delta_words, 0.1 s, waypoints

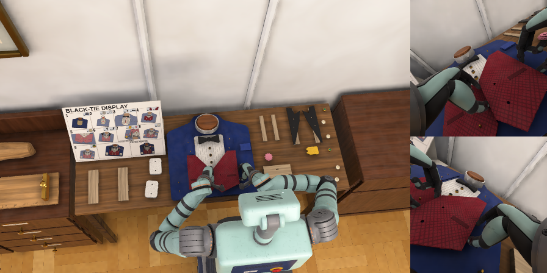R 220 1854 632, -33 94 -1, -10 -2 100, 17, tips 11 19 104, 12 61 106, 6 36 60. L 97 1853 620, 32 95 6, 12 2 -99, 20, tips 10 -17 104, 12 -63 105, 6 -36 60. Base. Camera 2761, 3 91 40, 100 -3 0

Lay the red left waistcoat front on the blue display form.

R left 2 down 1 tipaway 0 open 1t502500499i501499499m500500500 L right 3 down 1 tipaway 0 close 2t504499500i501501500m500500500 B500499500
